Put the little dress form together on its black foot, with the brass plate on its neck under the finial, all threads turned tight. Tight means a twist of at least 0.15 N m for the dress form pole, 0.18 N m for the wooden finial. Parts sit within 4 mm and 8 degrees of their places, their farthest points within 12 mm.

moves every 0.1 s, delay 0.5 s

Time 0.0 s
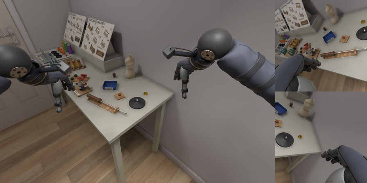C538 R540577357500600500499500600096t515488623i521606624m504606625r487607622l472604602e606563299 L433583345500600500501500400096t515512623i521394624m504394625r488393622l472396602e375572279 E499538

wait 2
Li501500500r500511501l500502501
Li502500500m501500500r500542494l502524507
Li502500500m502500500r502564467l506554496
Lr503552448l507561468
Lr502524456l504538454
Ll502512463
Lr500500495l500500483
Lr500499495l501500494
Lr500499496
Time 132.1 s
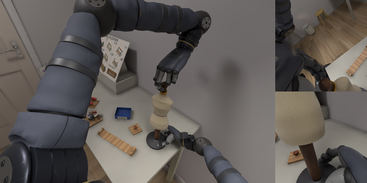C537 R526655355425566506499490599066t522506625i524587625m509587624r490541564l479539558e573604254 L524571354500600501568500573031t516476624i523430626m506430625r490460566l479461559e471517345 E545537

Li500501500m500506500
Lt501495499i500503499m500502499
Lt502479494i498510496m500507496r500500498l501500499
Lt503468489i497516494m499513493r500500497l501500497
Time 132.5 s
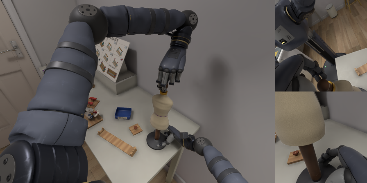C537 R526655355425566506498490599066t522506624i524587625m509587624r490541564l479539558e573604254 L524571354500600500547500588024t515474625i524436626m506435626r490460566l478461559e468519346 E545537

L501501502
L501501502500502500500t503470489i498516494m499513494r500500497
L500500502500510500500i498517494m500514494r500500497l500500498
L500500502500517500500t504469489l500500498e508497497
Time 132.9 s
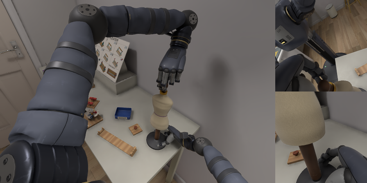C537 R526655355425566506498490599066t522506624i524587625m509587624r490541564l479539558e573604254 L524571354500600500547500588022t515476625i524438626m506438626r490460566l478461559e468519346 E545537

L501501501500519500500t503467487i496518493m500515493r500500497l501499498e511489493
L500500502500520500500t501463484i495520492m499516492r500500497l501499498e512484490
L499500502500520500500t499461483i495522491l500499498e511485490
L500500502500520500500t498462483m500515492r500499498l500500498e509488491
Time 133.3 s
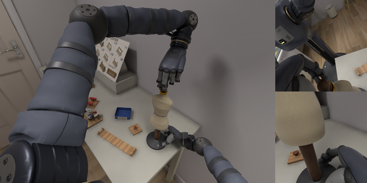C537 R526655355425566506498490599066t522506624i524587625m509587624r490541564l479539558e573604254 L524571354500600500550500587019t515473624i524439626m505439625r490460563l479460556e469519346 E545537

L500500502499520500500t497462483i498523490l500500498e508490492
L500500502500518501500t495463483i499524490r500499498l500499498
L500500502500510500500t492463483r499499499
hold
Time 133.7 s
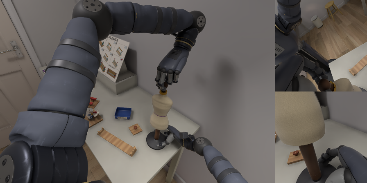C537 R526655355425566506499490599066t522506625i524587625m509587624r490541564l479539558e573604254 L524571354500600500573500569018t520472624i523438626m504441625r490460559l479460554e473514342 E545537

L499500503500501500500t489463483i495522490m500512493r499498499
hold
Lt494475491i496514495m500508496r500499500
Lt498494499i499503499m501502499r500501500
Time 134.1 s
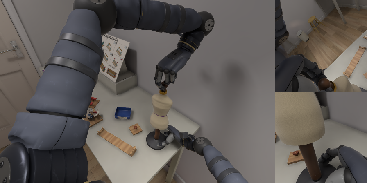C537 R526654355425566506499490599066t523506625i524587625m509587624r490541564l479539558e573604254 L524571354500600500587500549016t524472624i522438626m505443624r491459557l479459551e475511340 E545537

Lt501501500i500499500m501499500
Lt500502500i500498500m501498500r500501500
Lt499503500i500497500m500496500
Lt498504500i500494500m500493500r500500501l500500501
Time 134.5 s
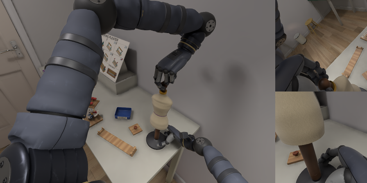C537 R526654355425566506499490599066t523506625i524587625m509587624r490541564l479539558e573604254 L524571354500600500588500547015t523471624i526439626m504443624r490457556l478458551e475511340 E545537

Lt494506500i499493499m500489500r500502503l500501504
L501501502t493503500i498495499m501491500r500501506l501503504
Lt493499500i498498500m501496501r500501504l501502505
Lr500500503l500500503
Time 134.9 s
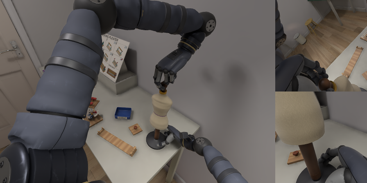C537 R526654355425566506499490599065t523507625i524587625m509588624r490541564l479539558e573604254 L523571354500600500588500547021t525474624i526436626m505441625r490459556l478458551e475511340 E545537

Li499501500r500500502l500500503
Lt499499500r500500502
Lr500500502l500500502
Lr500500502
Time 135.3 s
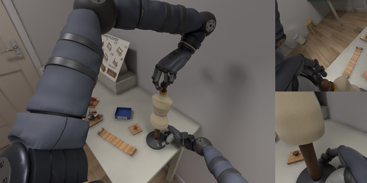C537 R526654355425566506499490599065t523507625i524587625m509588624r490541564l479539558e573604254 L524571354500600500588500547034t519479624i525430625m505430625r490460561l479460555e475511340 E545537

Lt499500500r500500502
Lt499501500i500498500m500498500l501500501
hold
hold
hold
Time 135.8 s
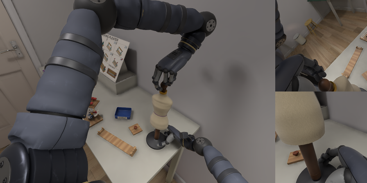C537 R526654355425566506499490599065t523507625i524587625m509588624r490541564l479539558e573604254 L524571354500600500588500547031t516476624i524430625m506430626r490460565l478460559e475511340 E545537

Lt500502500i500499500m500499500
Lt500505500i500496500m500496500
Lt500504500
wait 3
L501500502
L501496502e502493495
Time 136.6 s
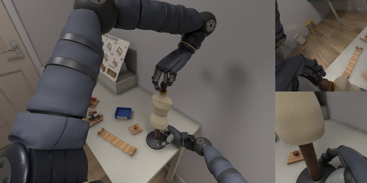C537 R526654355425566506499490599065t523507625i524587625m509588624r490541564l479539558e573604254 L524571354500600500588500547039t515480624i524426625m506426626r490460566l479461560e475511340 E545537

R502509499 L500492502e503488491
R502505499 L499487501e502484488
R502501499 L498482499e502481484
R506495499 L493480493e495480484
R511488499r500500501 L486482486e485482487
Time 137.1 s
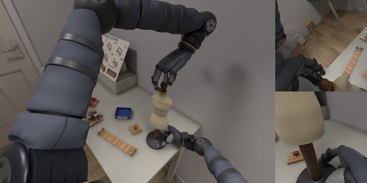C537 R526655355425566506499490599065t523507625i524587625m509588624r490541564l479539558e573604254 L524570354500600500588500547042t515481624i524425625m506425626r490460566l479461560e476510339 E545537

R518482500t497499500m499500500r500500502l500500501 L477485477
R524481500 L470488470
R529482498r500499501e519487497 L469490470
R532482496e522485495 L473492473
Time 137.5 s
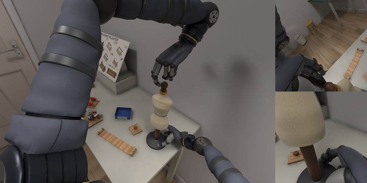C537 R526653354425566505498491600065t518507625i524587625m507587625r490541564l479539558e575603252 L522563352500600500588500547042t515481624i524425625m506425626r490460566l479461560e475502332 E545537

R535481490e527489488 L480495479e475501498
R534480483 L488497486e483504501
R531479478 L494499493e492502500
R526480475
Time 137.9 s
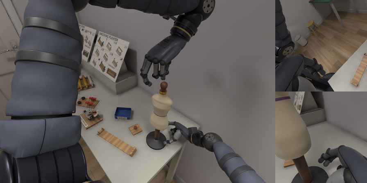C537 R536646354426567504498491600065t515507625i524587625m506587625r490541566l479539559e583599251 L511557341500600500588499547042t515481624i524425625m506425626r490460566l479461560e462497329 E545537

R519484478
R513490485
R506495492
hold
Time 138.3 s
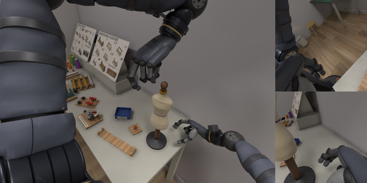C537 R551637348426567505498491600065t515506625i524587625m506587625r490540566l479539559e595594244 L504555335500600500588500547042t515481624i524425625m506425626r490460566l479461560e453497328 E545537

R500500500
hold
hold
hold
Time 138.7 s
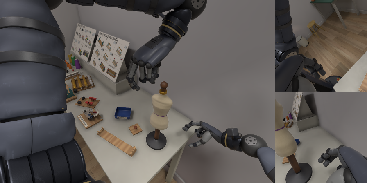C537 R557632341426567505498491600065t515506625i524587625m506587625r490540566l479539559e603592236 L504555335500600500588500547042t515481624i524425625m506425626r490460566l479461560e453497328 E545537

hold
L499499498
hold
L500499499
hold
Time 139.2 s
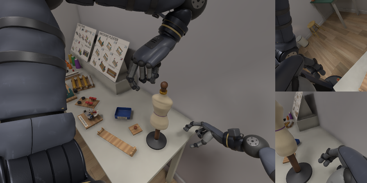C537 R557632341426567504498491600065t515506625i524587625m506587625r490540566l479539559e603592236 L504556335500600500588500547042t515481624i524425625m506425626r490460566l479461560e453497328 E545537

hold
hold
hold
hold
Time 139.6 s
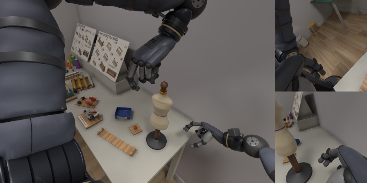C537 R557632341426567504498491600065t515506625i524587625m506587625r490540566l479539559e603592236 L504555334500600500588500547042t515481624i524425625m506425626r490460566l479461560e453497328 E545537

hold
hold
hold
hold
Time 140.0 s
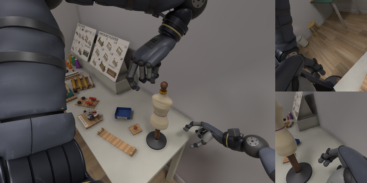C537 R557632341426567504498491600065t515506625i524587625m506587625r490540566l479539559e603592236 L504555334500600500588500547042t515481624i524425625m506425626r490460566l479461560e453497328 E545537

hold
hold
hold
hold
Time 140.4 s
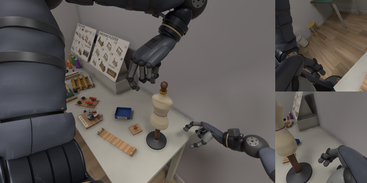C537 R557632341426567504498491600065t515506625i524587625m506587625r490540566l479539559e603592236 L504555334500600500588500547042t515481624i524425625m506425626r490460566l479461560e453497328 E545537

done
